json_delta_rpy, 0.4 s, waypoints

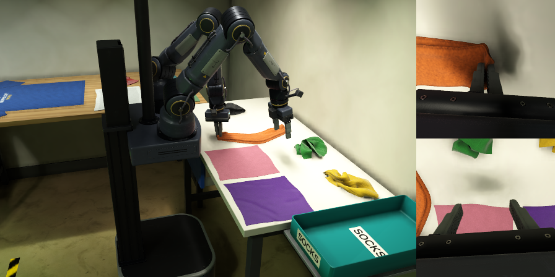R 481 -231 942, 21 2 -98, 9 -100 0, 79. L 307 65 815, 9 -5 -99, -86 51 -10, 5. Base. Camera -187 -1434 1568, 25 86 -44, 96 -28 1

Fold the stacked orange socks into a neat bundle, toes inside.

{"right": {"position": {"x": 0.6, "y": 0.8, "z": 0.0}}, "left": {"position": {"x": 7.5, "y": -2.6, "z": 21.6}, "rotation": {"roll": 2.4, "pitch": 3.7, "yaw": 1.0}, "grip": 0.00}, "base": {"forward": 0.1, "left": -0.1, "turn_left": 0.0}}
